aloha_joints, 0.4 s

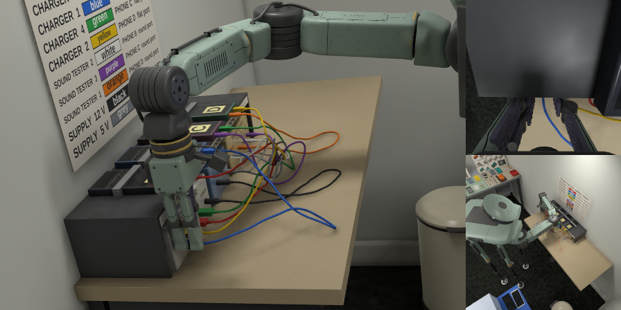R joints -37 99 -90 86 98 -91 77, 320 564 856, 0 0 -100, 72 -70 0, 25. Torso joints 619. Base. Camera -564 892 1360, 83 -40 -38, -49 -86 -17
[-0.652, 1.720, -1.566, 1.499, 1.716, -1.587, 1.350, 0.21, 0.619, 0.000, 0.000, 0.000]

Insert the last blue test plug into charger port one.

[-0.633, 1.790, -1.515, 1.585, 1.788, -1.623, 1.427, 0.35, 0.619, 0.000, 0.000, 0.000]
